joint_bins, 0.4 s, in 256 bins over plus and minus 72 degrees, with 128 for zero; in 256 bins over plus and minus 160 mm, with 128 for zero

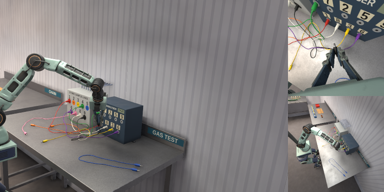R joints 14 33 -31 85 41 68 -98, 554 -239 152, 28 25 -93, 66 -75 0, 12. Torso joints 297. Base. Camera -485 -1447 741, 75 62 -24, 65 -76 8

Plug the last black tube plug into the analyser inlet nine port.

119 133 112 124 135 115 181 0 129 128 128 128
